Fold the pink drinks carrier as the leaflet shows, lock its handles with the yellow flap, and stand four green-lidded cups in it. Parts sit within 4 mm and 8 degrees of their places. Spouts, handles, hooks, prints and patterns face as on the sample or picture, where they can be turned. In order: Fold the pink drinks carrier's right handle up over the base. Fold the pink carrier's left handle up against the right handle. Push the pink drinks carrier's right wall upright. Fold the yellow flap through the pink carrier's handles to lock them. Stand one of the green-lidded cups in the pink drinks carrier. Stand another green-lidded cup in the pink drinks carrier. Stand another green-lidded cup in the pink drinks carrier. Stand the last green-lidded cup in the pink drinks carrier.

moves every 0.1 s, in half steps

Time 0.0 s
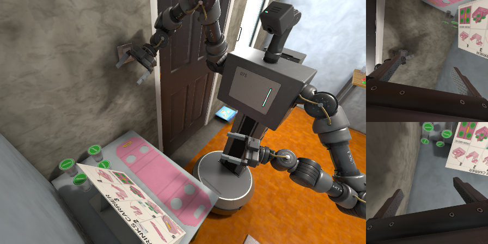C543 R444595422441550437581538454110e519517441 L551633362407507535465505407110e670650314

hold
R500494500 L500494500
R500482500e500482500 L500482500e500482500
R500466500e498464500 L500466500e500464500
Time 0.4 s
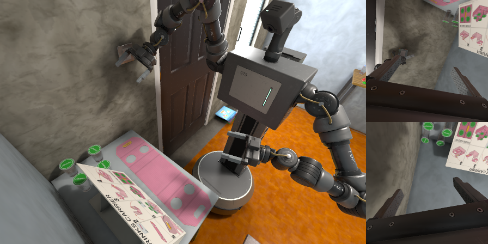C543 R443592422441550437581538454110e520516441 L551630362407507535465505407110e670649313

R500452502e500454500 L500452500e500454500
R500446502e506452501 L500446502e496450496
R500448500e506454501 L500448502e496452496
R502456500e502458498 L502454500e500456498
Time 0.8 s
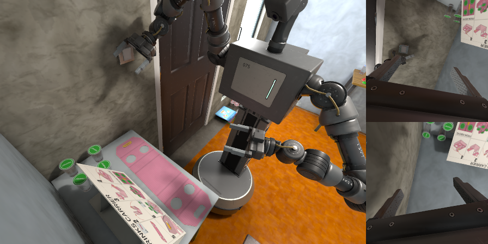C543 R443581422441550437580538454110e520506441 L551619362407507535465505407110e669638313

R500460500e500460500 L500460498e502460500
R500466500e494462499 L500466500e504464504
R500478500e488468501 L500478502e505474509
hold
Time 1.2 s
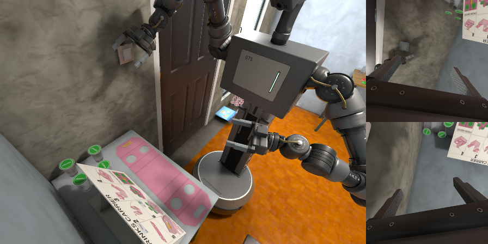C543 R444575422441550437581538454110e519498441 L551613362407507536465505407110e670631314

hold
hold
L500498498
hold
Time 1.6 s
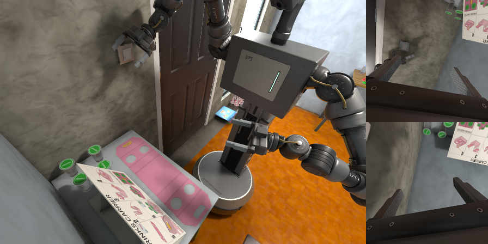C543 R444575422441550437581538454110e519498441 L551613362407507536465505407110e670631314

B499500503
B496500512
B492500526
R504498498 Le503482488 B489500540
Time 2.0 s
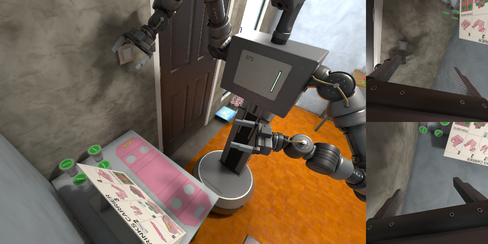C543 R446575416444550434583538458110e520497439 L556613361405507531469505405110e676631317

L506498499e506472483 B485499552
R504498496 L506500499e508474485 B482499562
L504500500e505478486 B480499569
R502498502 Le505480488 B479499573
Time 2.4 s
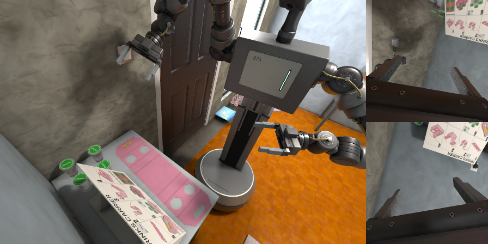C543 R460575390457550424589538475110e528498428 L579613357401507512488505401110e704625333

B478498576
Le503490494 B478498575
B478498572
B480499564
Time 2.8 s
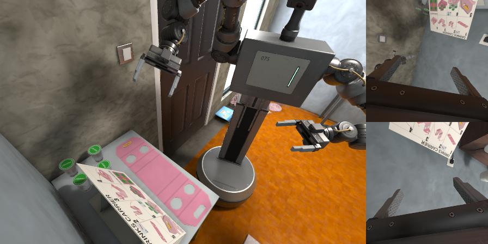C543 R483575366475550417592538495110e540498417 L606613360401507490510505401110e734623362

B483499557
Le495514508 B486499547
Le491522511 B489499537
R496502500 Le491524511 B493500523
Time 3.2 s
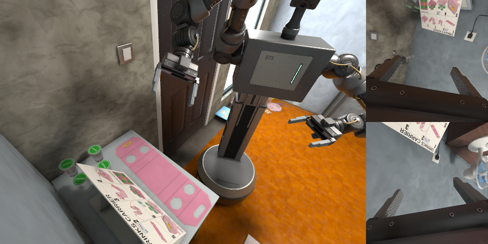C543 R497575355485550414592538506110e550498412 L620613364403507478522505403110e748625387

L496500500
R496500502 Le483534512
R494502499
hold
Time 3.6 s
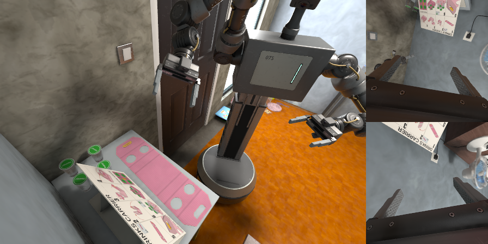C543 R498575354487550414592538508110e550498412 L621613364403507477524505403110e747631392

hold
hold
R498502502
R477514510506506505500
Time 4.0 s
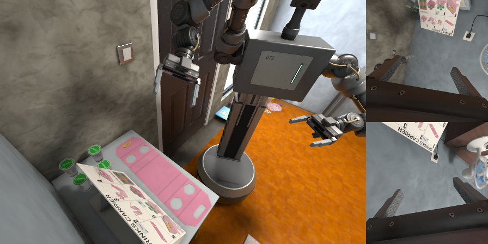C543 R498575354486550414592538507110e550498412 L621613364403507477524505403110e747631392

R441532528513516509500
R406548550520526516500
R377560575528534521500
R358566604535542528500
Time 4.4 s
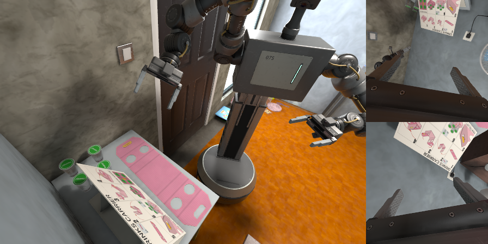C543 R476586367463560429587549497110e547503406 L621613364403507477524505403110e747631392

R350560627541546532500
R354546643545548535500e482578426
R367526651544548537500e484592422
R383502651544546539500e488602422
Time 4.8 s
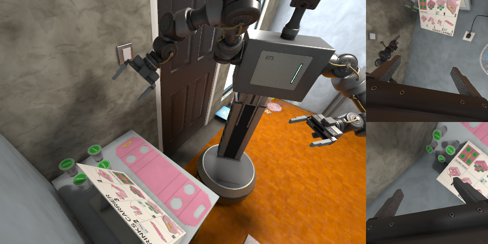C543 R447595397429563468568572489110e541518391 L621613364403507477524505403110e747631392

R398476644544542541500e490610427
R418456626542536543500e493614435
R437446600536530542500e496616443
R456446570528522539500e499614454
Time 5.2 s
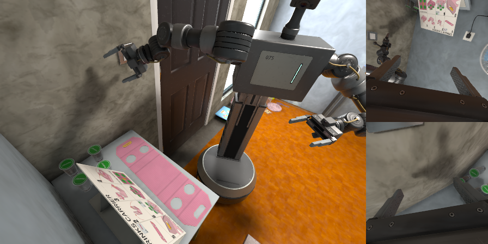C543 R430586422410543503543590498110e539540378 L621613364403507477524505403110e747631392

R471456543522516535500e504608462
R482470520515510526500e503596472
R489480507510506519500e502582480
R494490501504502515500e505562486
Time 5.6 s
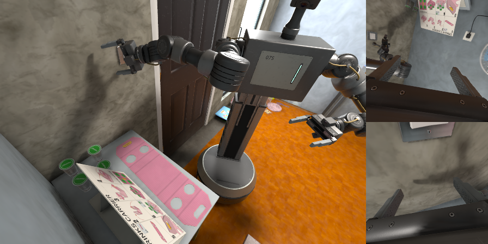C543 R427580426404527512528596505110e539559372 L621613364403507477524505403110e747631392

R496496500503502508500e505540492
R498498500502500504500
hold
hold
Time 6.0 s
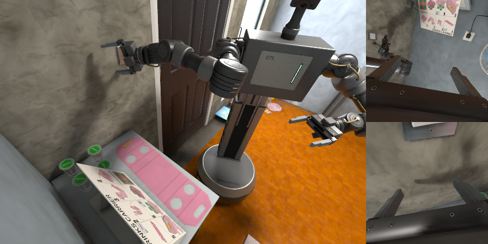C543 R427579426403523512524597506110e539564371 L621613364403507477524505403110e747631392

hold
hold
R498494500502500502500
R496484496503498506500
R493470493505494511500
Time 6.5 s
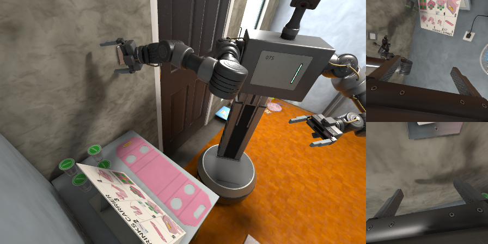C543 R426578425403521512522597508110e539565371 L621613364403507477524505403110e747631392

R489458489507492513500
R488446485508490517500
R490434481512488523500e496508500
R491424475515486528500
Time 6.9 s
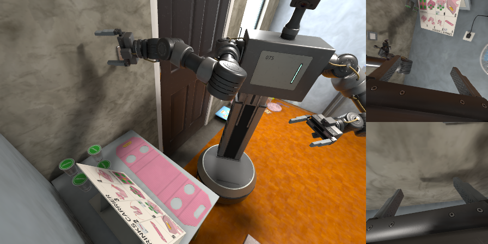C543 R424567422400508506508598515110e538566371 L621613364403507477524505403110e747631392

R496412465517482530500
R501404456521478532500
R508398447524476535500e492516499
R517394435530474537500e492518499
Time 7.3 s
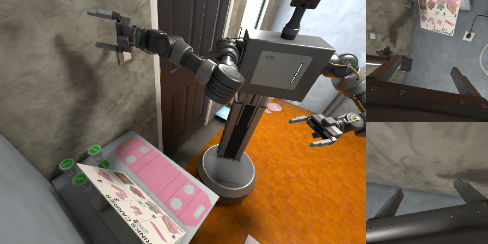C543 R424544411403482487479592532110e537570371 L621613364403507477524505403110e747630392

R530392423534472540500e494522499
R544400410538470540500
R557406395544466541500
R571420385552464542500
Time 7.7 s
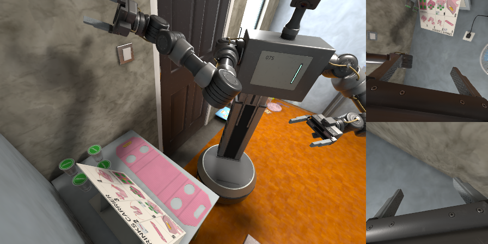C543 R434523391417464457445569547110e536574371 L621613364403507477524505403110e747631392

R583438378558464542500e486534503
R594462373562466541500e490534503
R602488370570468540500e494528503
R606512374578470538500e494518503
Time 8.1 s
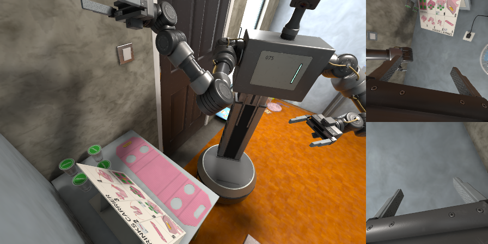C543 R454518364442473423419523554110e533584372 L621613364403507477524505403110e747631392

R594528391582478539500e479518508
R553518435569496535500e450518517
R502488484543514529500e418510530
R464456518514522522500e405500538
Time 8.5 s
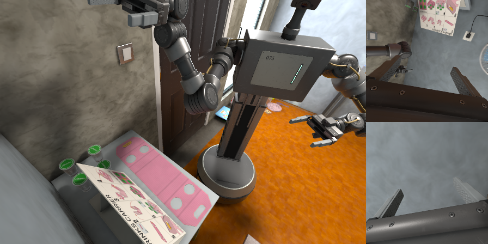C543 R462518353443495418420481557110e521589376 L621613364403507477524505403110e747631392

R454440531500522520500e403496546
R461442530496520520500e404498554
R467448523501518526500
R474460513514518538500
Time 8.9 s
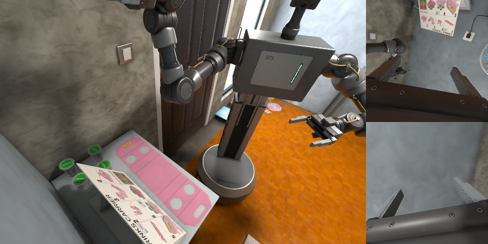C543 R454507358433485427434467568110e500589389 L621613364403507477524505403110e747631392

R479474504533520554500
R482488496549524568500e412508591
R483504486564526577500e415512600
R486520480574526582500e425506603
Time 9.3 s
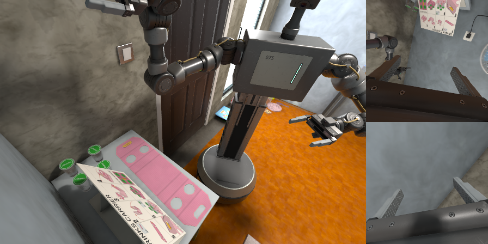C543 R450506357430477432476418552110e481590408 L621613364403507477524505403110e747631392

R483530486579528587500e436502606
R485530504579528587500e445502601
R489520525574528582500e461500584
R498508538570530582500e469496579
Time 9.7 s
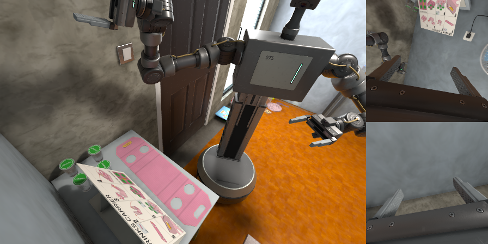C543 R447511358431473433532405505110e469590429 L621613364403507477524505403110e747631392

R508502543568530582500e474496574
R511502543568532580500e478490570
R508510543570536578500e480490572
R491532543577542574500e483490581
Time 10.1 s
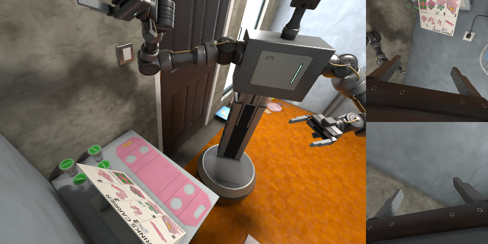C543 R449513368432467434573459445110e464588445 L621613364403507477524505403110e747631392

R467558545580546565500e489490589
R449574545576548546500e492486580
R443576544567546535500e494486572
R447566543563542531500e497478562
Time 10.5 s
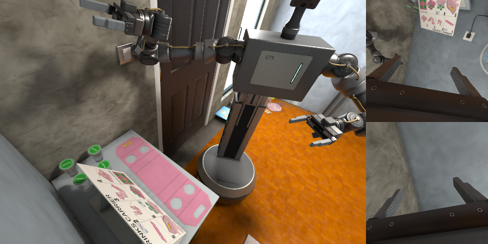C543 R440527376423474442556517419110e462585464 L621613364403507477524505403110e747630392

R456556540561540531500e499478550
R497500506500500500500
hold
hold
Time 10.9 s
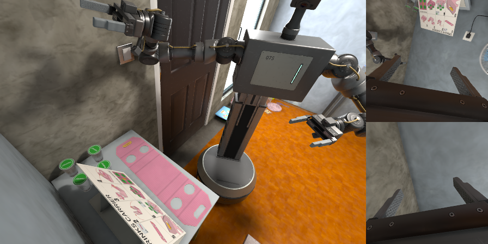C543 R440526377423474442556516418110e462585464 L621613364403507477524505403110e747631392

hold
R500502502500500500500
R500508496496498496500 L500500500506500501500e506488497
R503516488485496486500 L498500498520502504500e505488494
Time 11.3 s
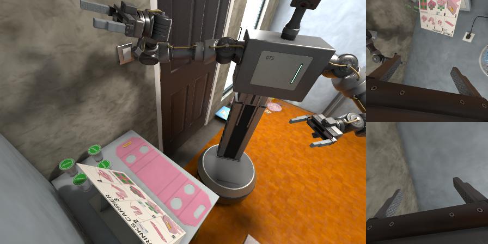C543 R440527377423474442556515419110e462585464 L621613364403507477524506403110e747630392

R506530479474492475500 L496500496535502508500
R511542469465488466500 L497502492549502511500
R514550467460488460500 L497502490555504512500
R513554469460490458500 L499502488557504512500
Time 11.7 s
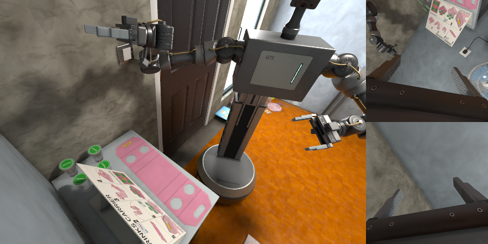C543 R443537370421480442562476425110e463594458 L620614362402507482519544412110e747628390

R511556471460490456500 L499502490557504510500
R513558475460490456500 L499502490559504510500
R515564475463492454500 L497504490559504508500
R515566473465494454500 L497504490559504508500
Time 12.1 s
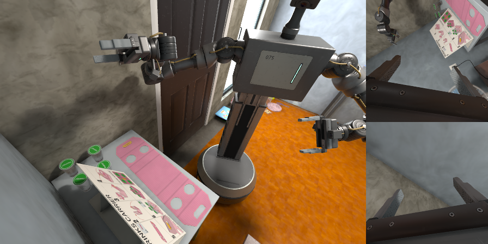C543 R445550365420490441551437441110e467605450 L620614360401507488513578439110e747627388

R517570474465494454500 L499502490560504506500
R519572476465496454500 L499504488560504506500
R522574478465496452500 L499504490558504504500
R522578478467496450500 L499504490558506504500
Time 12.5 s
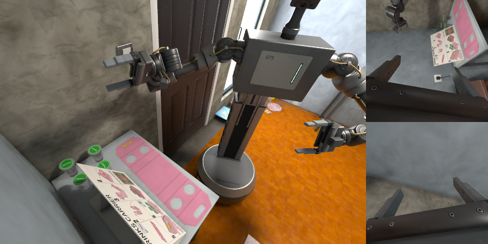C543 R450565359421502439525411463110e471614447 L620615358400506494508597478110e745626386

R527582475467496450500 L499504488558506502500
R529584475467498450500 L499506486560506500500
R532584479469500450500 L499506488561506498500
R536584482469500450500 L499508488559506498500
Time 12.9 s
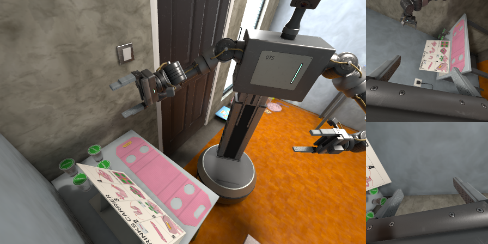C543 R456584354425516436490401487110e478626444 L620616355400507502507597522110e744625383

R538586482469500450500 L499508486559506498500
R540590482471502449500 L499510486559506496500
R544592485471502449500 L500512484559506492500
R548592487471502449500 L500514484557508492500
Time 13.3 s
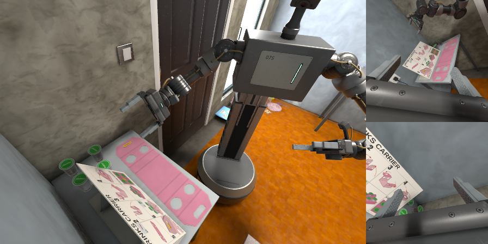C543 R465603351433528431454412509110e485637445 L619619352401509510513578561110e741625380

R549592491471504449500 L498514482557508490500
R551590493469506448500 L498516482558508488500
R553588498469506448500 L496518479558510486500
R554588500471506449500 L496522477556510484500
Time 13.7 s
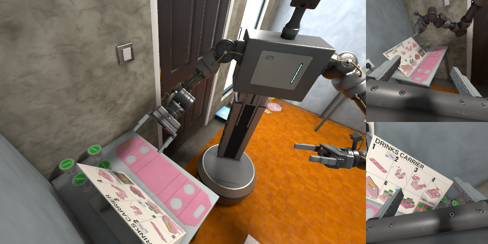C543 R476622350443536426425440528110e493646451 L619622347403511521524544587110e736624375

R556590502471506449500 L495526471554512480500
R558586506471508451500e568556537 L495532467553512475500
R559584510471508451500e571550548 L492540459547514471500
R559582514469508450500e574546556 L490556447540514464500
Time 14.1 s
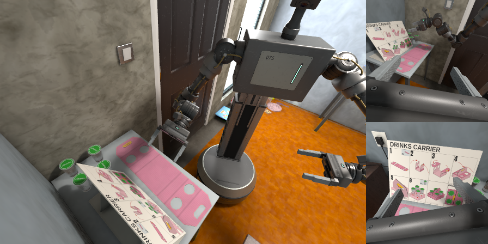C543 R487638351452539422413474541110e509659459 L618629341407517534535508593110e726620365

R558580520469508450500e574538564 L487570434525512456500
R558576522469508450500 L490588425501508452500
R560570526467506450500 L494604425481502450500
R563568533467506450500 L497618437471494447500
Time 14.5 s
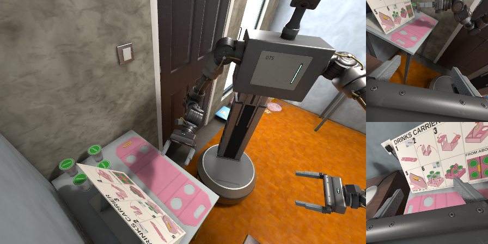C543 R500655355461536415414518547110e523665474 L616647326420544540540490591110e706604351

R562562537467506452500 L499624452469484448500
R562560541467504450500 L500628460471474451500
R560556541467502450500 L502614466478468459500
R560554543467500450500 L499590474483470470500
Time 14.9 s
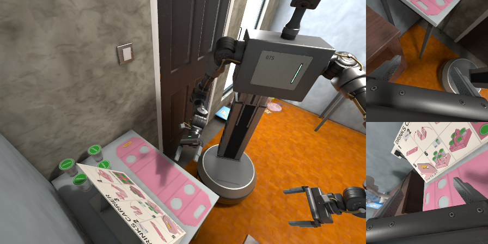C543 R515670365471525408433563539110e535665490 L616675316437577515519496598110e699607350

R557554546467498450500 L498558482488478481500
R553554548469498450500 L499528494493488491500
R546552543471498455500
R537546532476496461500
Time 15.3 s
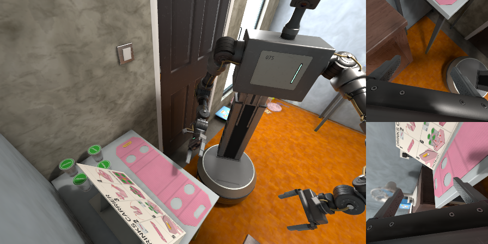C543 R524680373478514404456587523110e543662503 L615680315441581507512500599110e699611351

R524534521485496472500
R509516509493498487500
hold
hold
hold
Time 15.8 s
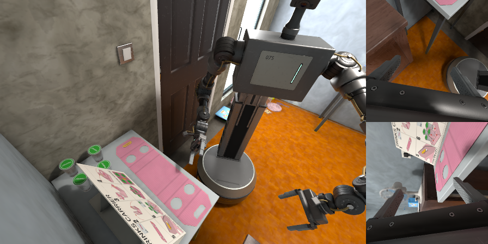C543 R527684376481510402467593516110e545661505 L615680315441581507512500599110e699611351

hold
hold
R498500498
hold
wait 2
